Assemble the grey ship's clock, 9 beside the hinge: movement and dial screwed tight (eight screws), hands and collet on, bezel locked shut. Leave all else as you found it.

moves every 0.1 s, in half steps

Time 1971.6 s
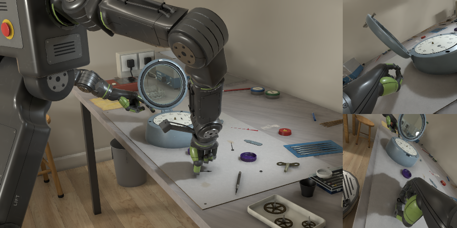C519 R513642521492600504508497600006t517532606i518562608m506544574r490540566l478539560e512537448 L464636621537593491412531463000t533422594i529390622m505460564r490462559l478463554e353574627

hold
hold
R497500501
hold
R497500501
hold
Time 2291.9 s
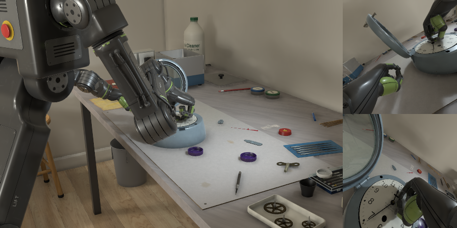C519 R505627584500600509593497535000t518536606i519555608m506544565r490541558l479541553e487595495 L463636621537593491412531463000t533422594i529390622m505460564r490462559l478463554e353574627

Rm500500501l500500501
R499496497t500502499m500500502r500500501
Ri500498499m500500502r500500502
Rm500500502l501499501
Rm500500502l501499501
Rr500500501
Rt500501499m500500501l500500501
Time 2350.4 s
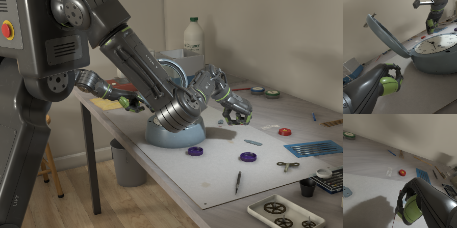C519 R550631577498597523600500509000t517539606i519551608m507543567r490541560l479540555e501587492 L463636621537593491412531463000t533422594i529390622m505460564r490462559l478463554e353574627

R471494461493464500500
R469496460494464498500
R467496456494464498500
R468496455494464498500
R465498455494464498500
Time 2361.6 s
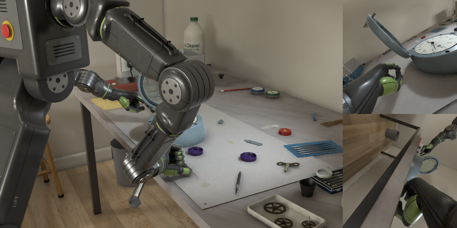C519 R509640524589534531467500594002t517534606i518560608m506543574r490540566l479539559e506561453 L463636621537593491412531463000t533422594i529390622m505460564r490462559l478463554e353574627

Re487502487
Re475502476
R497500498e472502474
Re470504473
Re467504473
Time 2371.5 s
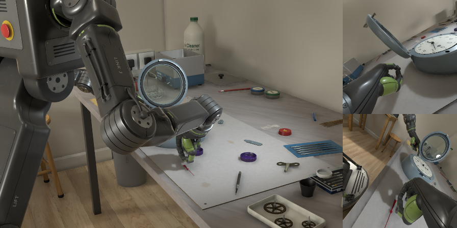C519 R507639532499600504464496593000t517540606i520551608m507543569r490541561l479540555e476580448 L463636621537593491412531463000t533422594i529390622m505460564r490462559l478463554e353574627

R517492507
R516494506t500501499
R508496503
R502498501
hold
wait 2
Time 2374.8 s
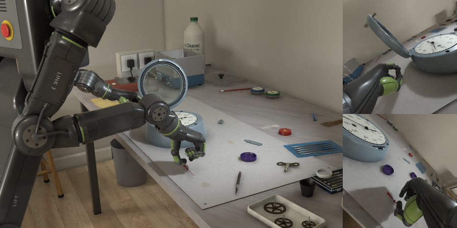C519 R508637521506600499581496559003t517534607i518560608m507543574r490540566l479539559e419591474 L463636621537593491412531463000t533422594i529390622m505460564r490462559l478463554e353574627

hold
R500498500
hold
hold
hold
hold
hold
hold
R501500498
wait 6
R501508496500496500500
R503516492500492500500e513496473
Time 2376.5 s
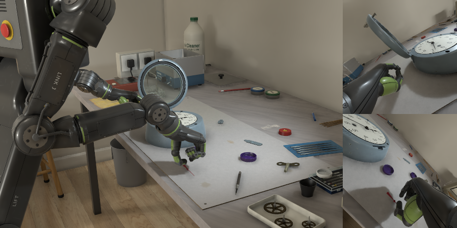C519 R508637521506600499580496560003t517534607i518560608m507543574r490540566l479539559e419591473 L463636621537593491412531463000t533422594i529390622m505460564r490462559l478463554e353574627

R503518492e516496469
R501516496e511496476
hold
hold
hold
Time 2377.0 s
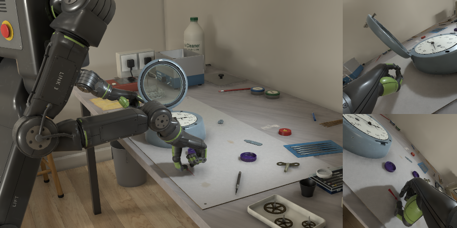C519 R508641520506600499578496562003t517534607i518560608m507543574r490540566l479539559e422590468 L463635621537593491412531463000t533422594i529390622m505460564r490462559l478463554e353574627

hold
hold
R500500500
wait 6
R498498503e503498495
R497500508e506498492
R497502508e506500494
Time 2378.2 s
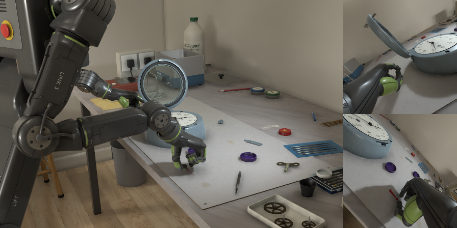C519 R508641521506600500578496562003t517534607i518560608m507543574r490540566l479539559e422590467 L463635621537593491412531463000t533422594i529390622m505460564r490462559l478463554e353574627

R498504503e503500495
R499506502e501500498
R500506500
hold
hold
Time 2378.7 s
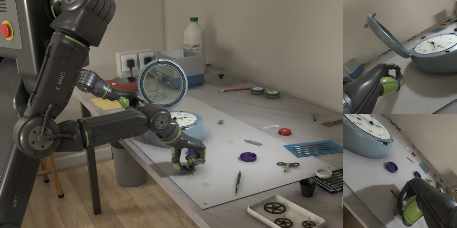C519 R508642522506600500578496562003t517534607i518560608m507543574r490540566l479539559e423590467 L463635621537593491412531463000t533422594i529390622m505460564r490462559l478463554e353574627

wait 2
R498500499
R500502500
R501502498
R501502498
hold
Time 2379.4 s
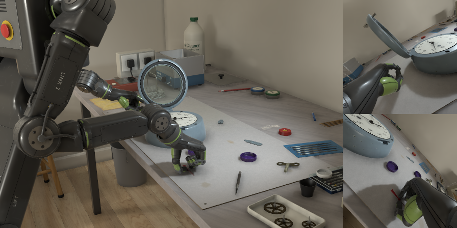C519 R508643522506600499578496562003t517534607i518560608m507543574r490540566l479539559e423590467 L463636621537593491412531463000t533422594i529390622m505460564r490462559l478463554e353574627

hold
R500500500
R500502500
R500498500
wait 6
R497498501
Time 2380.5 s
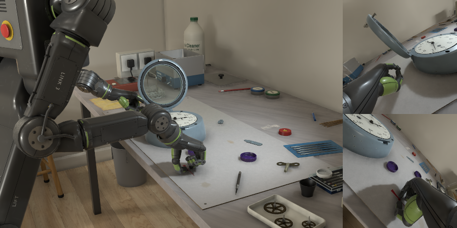C519 R508643522506600500578496562003t517534606i518560608m507543574r490540566l479539559e423590467 L463635621537593491412531463000t533422594i529390622m505460564r490462559l478463554e353574627

R497496501
hold
hold
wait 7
R501496498
hold
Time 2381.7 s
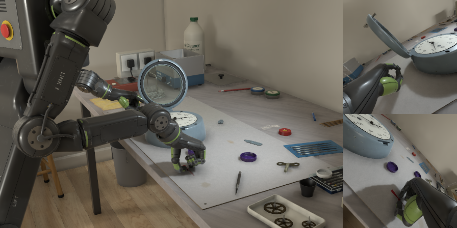C519 R508642522506600500578496562003t517534606i518560608m507543574r490540566l479539559e422590467 L463635621537593491412531463000t533422594i529390622m505460564r490462559l478463554e353574627

hold
hold
R498500499
R497500501
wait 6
Rt500504500i500495500
hold
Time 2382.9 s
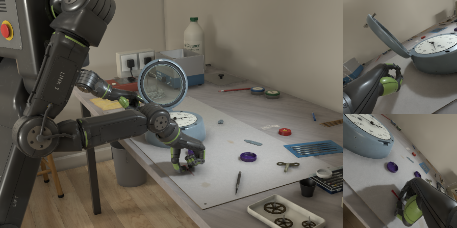C519 R507642522506600500578496562001t517535607i518559608m507543574r490540566l479539559e422590467 L463635621537593491412531463000t533422594i529390622m505460564r490462559l478463554e353574627

Ri500495500
Ri501495500
Rt500501500i500498500
Rt500499499i500499499
Rm500500498r500501498l500500498
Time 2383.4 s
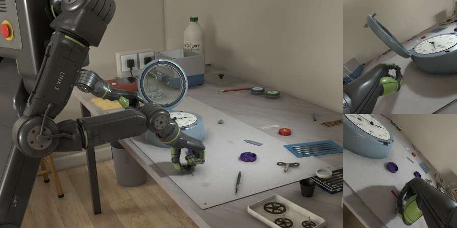C519 R507642522506600500578496562000t517537607i519554608m507543574r490540566l479539559e422590467 L463635621537593491412531463000t533422594i529390622m505460564r490462559l478463554e353574627

Rt501502499i501497499m500500497r500500497
Rr500500497l500501498
Rm500500498r500501498l500501498
Rt500502499i500498499m500500498
hold
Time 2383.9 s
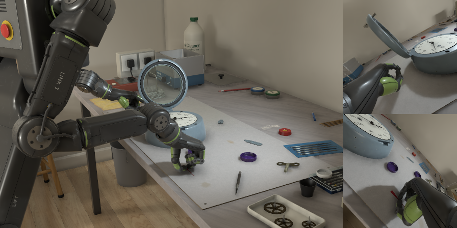C519 R507642522506600500578496562000t517537607i519554608m507543570r490541562l478540556e422590467 L463635621537593491412531463000t533422594i529390622m505460564r490462559l478463554e353574627

hold
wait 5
R501496498
R501494498
R500494500
R500492500
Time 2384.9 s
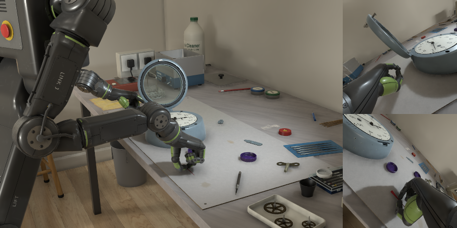C519 R508642522506600499578496562000t517537606i519554608m507543569r490541562l478540556e422590467 L463635621537593491412531463000t533422594i529390622m505460564r490462559l478463554e353574627

R500490500
R500490500
R500492500
R500494500
hold
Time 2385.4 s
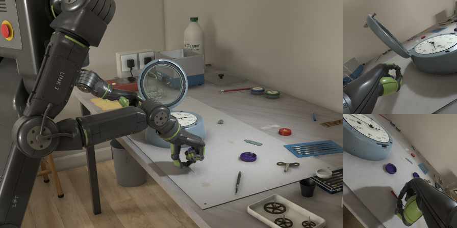C519 R508640522506600500578496562000t517537606i519554608m507543569r490541562l478540556e422590467 L463635621537593491412531463000t533422594i529390622m505460564r490462559l478463554e353574627

hold
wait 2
R501494498500498500500e508498488
R501490498e513496480
R498484499500496500500e513496480
R499480502500494500500e513496484
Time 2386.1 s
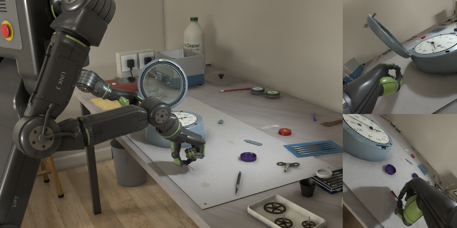C519 R508638522506600500577496563000t517537606i519554608m507543569r490541562l478540556e424589464 L463635621537593491412531463000t533422594i529390622m505460564r490462559l478463554e353574627

R499474504499492502500e515498488
R500468507501490503500e513502499
R501466513502490501500e514506500
R499466519502488501500
R498466525501486503500
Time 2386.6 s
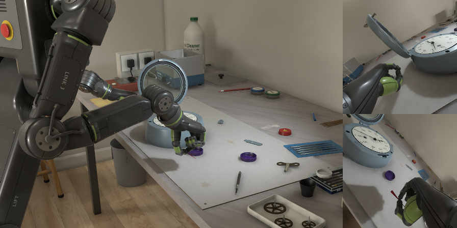C519 R507630525505600500571496570000t517537606i519554608m507543569r490541562l478540556e428590463 L463636621537593491412531463000t533422594i529390622m505460564r490462559l478463554e353574627

R496464531501486503500
R496466543502484501500
R496468550502484501500
R493472558501484503500e549522523
R493476565501482503500
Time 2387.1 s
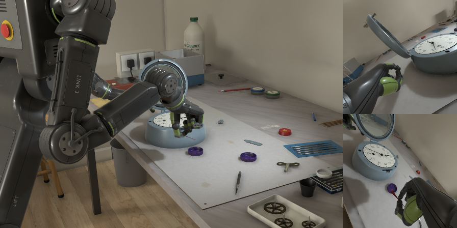C519 R506621537503600502560497580000t517537606i519554608m507543569r490541562l478540556e439595467 L463635621537593491412531463000t533422594i529390622m505460564r490462559l478463554e353574627

R493480572501482503500
R492484577502482501500
R489488582502482501500
R488494583501482503500e546518557
R489496582502482504500
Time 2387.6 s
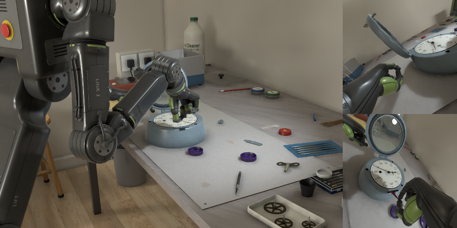C519 R504618559500600502546498589000t517537606i519554608m507543569r490541562l478540556e452601481 L463636621537593491412531463000t533422594i529390622m505460564r490462559l478463554e353574627

R491500578503482502500
R490502573502482501500
R491504568502484501500
R492508559503484502500
R491510549503484502500
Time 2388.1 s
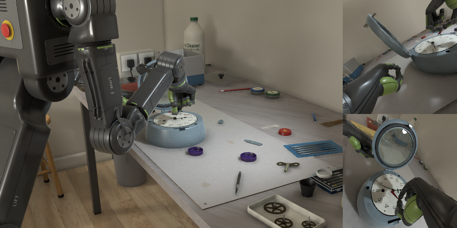C519 R501619578498600503531498595000t517537606i519554608m507543569r490541562l478540556e460603496 L463636621537593491412531463000t533422594i529390622m505460564r490462559l478463554e353574627

R493510539502486501500
R496510531502488501500
R497508522502490501500
R498508513502490501500
R498508506502492501500
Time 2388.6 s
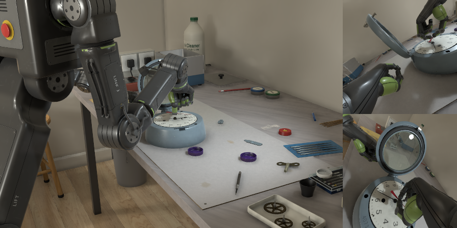C519 R500622587496600504520497598000t517537606i519554608m507543569r490541562l478540556e464602501 L463636621537593491412531463000t533422594i529390622m505460564r490462559l478463554e353574627

R499508502500494500500e512500496
R500504500500496500500e517498492
Re518498491
hold
hold
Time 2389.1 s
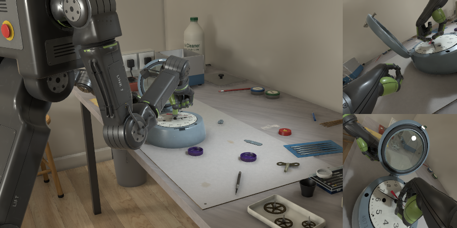C519 R500624587496600503516497599000t517537606i519554608m507543569r490541562l478540556e467602499 L463636621537593491412531463000t533422594i529390622m505460564r490462559l478463554e353574627

R498498499
hold
hold
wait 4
R498500499501498503500
R498502499498498506500
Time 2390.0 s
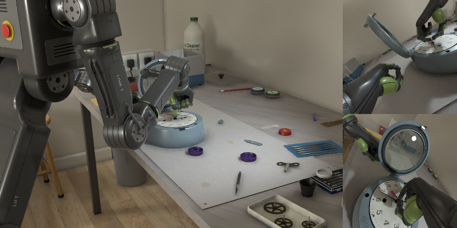C519 R500624587494600503516498599000t517537606i519554608m507543569r490541562l478540556e467602499 L463636621537593491412531463000t533422594i529390622m505460564r490462559l478463554e353574627

R501502498498500506500
R501500498498500506500
R498500499498500506500
R498500499
R498500499499500502500
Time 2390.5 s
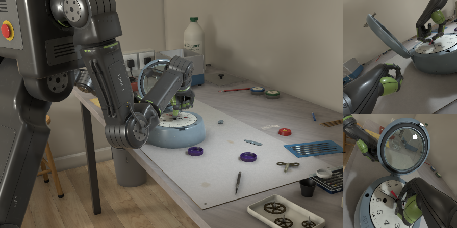C519 R500625587490599502516500599000t517537606i519554608m507543569r490541562l478540556e468602501 L463636621537593491412531463000t533422594i529390622m505460564r490462559l478463554e353574627

hold
hold
R499498497
hold
hold
hold
R498498499
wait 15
R499500497
hold
hold
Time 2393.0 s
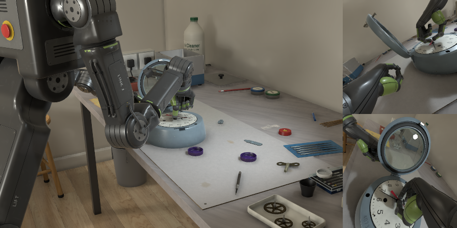C519 R500625587489599501516500599000t517537606i519554608m507543569r490541562l478540556e468602501 L463636621537593491412531463000t533422594i529390622m505460564r490462559l478463554e353574627

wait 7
R498500499
hold
hold
hold
hold
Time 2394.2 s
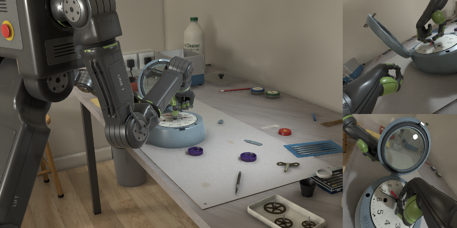C519 R500625587489599501516500599000t517537606i519553608m507543569r490541562l478540556e468602501 L463636621537593491412531463000t533422594i529390622m505460564r490462559l478463554e353574627

hold
hold
hold
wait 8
R500500500
hold
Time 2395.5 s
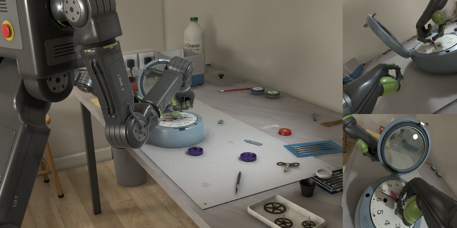C519 R500625587489599501516500599000t517537606i519553608m507543569r490541562l478540556e468602501 L463636621537593491412531463000t533422594i529390622m505460564r490462559l478463554e353574627

hold
hold
hold
hold
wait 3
Rt502504498i501497498m500500499r500500499l501500499
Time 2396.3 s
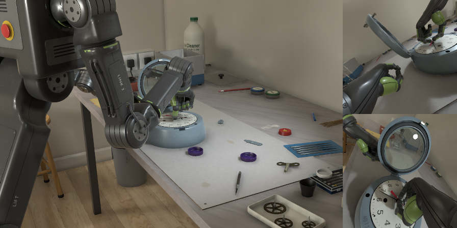C519 R500626587489599501516500599000t517537606i519553608m507543569r490541562l478540556e468602501 L463636621537593491412531463000t533422594i529390622m505460564r490462559l478463554e353574627

Rm500500498r499500497l501500498
Ri500496498m500500497
Rr500501497l500501498
Rm500501498
hold
hold
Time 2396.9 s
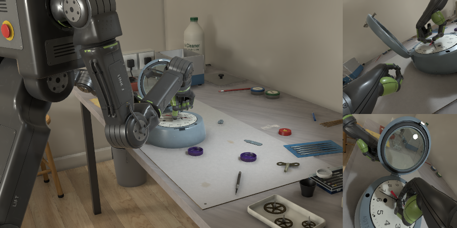C519 R500626587489599501516500599000t518537606i519553608m507544565r490542558l479541553e468602501 L463636621537593491412531463000t533422594i529390622m505460564r490462559l478463554e353574627

hold
hold
hold
hold
hold
hold
hold
R498500499
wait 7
R499500497
hold
Rt500504498m500500499l500500499
